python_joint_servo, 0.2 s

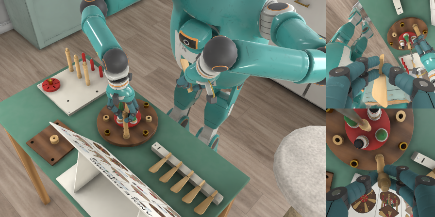R joints 92 33 -67 79 87 -90 -49, 511 -20 123, -2 6 -100, -40 92 6, 7, tips 0 -11 145, 12 13 146, -12 13 146. L joints 103 69 -66 87 -46 99 14, 432 174 337, -29 -41 -86, 81 -59 0, 1, tips 0 10 145, 12 -8 146, -12 -8 147. Torso joints 470. Base. Camera 1012 501 976, -54 -39 -75, -62 78 4
right.servo_j([1.600, 0.576, -1.169, 1.381, 1.516, -1.573, -0.858])
right.gripper.move(0.007)
right.move_thumb(0.000, -0.011, 0.145)
right.move_index(0.012, 0.013, 0.146)
right.move_middle(-0.012, 0.013, 0.146)
left.servo_j([1.795, 1.211, -1.148, 1.521, -0.805, 1.726, 0.241])
left.gripper.move(0.001)
left.move_thumb(0.000, 0.010, 0.145)
left.move_index(0.012, -0.008, 0.146)
left.move_middle(-0.012, -0.008, 0.147)
torso.move(0.470)
base.move(0.000, 0.000, 0.000)

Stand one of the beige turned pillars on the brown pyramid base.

right.servo_j([1.599, 0.566, -1.172, 1.362, 1.518, -1.575, -0.868])
right.gripper.move(0.000)
right.move_thumb(0.000, -0.003, 0.142)
right.move_index(0.012, 0.005, 0.143)
right.move_middle(-0.012, 0.007, 0.143)
left.gripper.move(0.000)
left.move_thumb(0.000, 0.000, 0.141)
left.move_index(0.012, -0.001, 0.143)
left.move_middle(-0.012, 0.000, 0.144)
